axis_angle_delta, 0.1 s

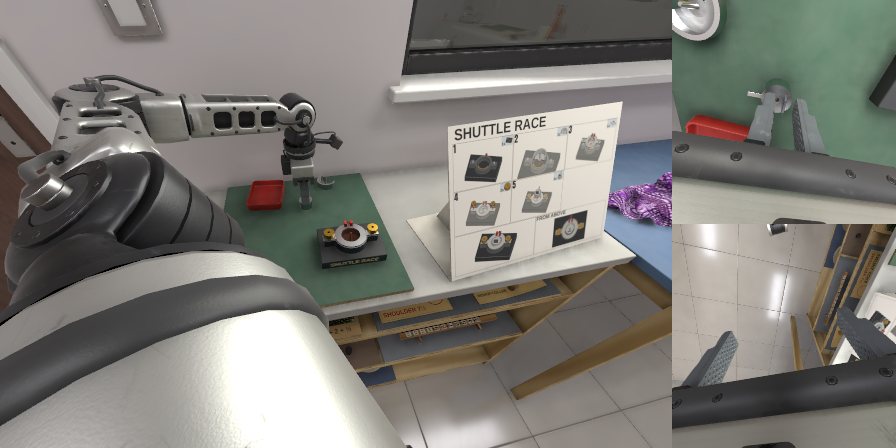R 318 -125 372, 0 0 -100, 0 100 0, 110. L 315 528 50, 0 0 -100, -44 -90 0, 21. Base. Head 55 45. Camera 87 67 452, 41 58 -70, 82 -57 0

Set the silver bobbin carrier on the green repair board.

left position: -0.1 -0.2 2.2; rotation: 0.00 0.00 -1.00 1.5; gripper: 3.3
base: 0.0 0.0 0.0
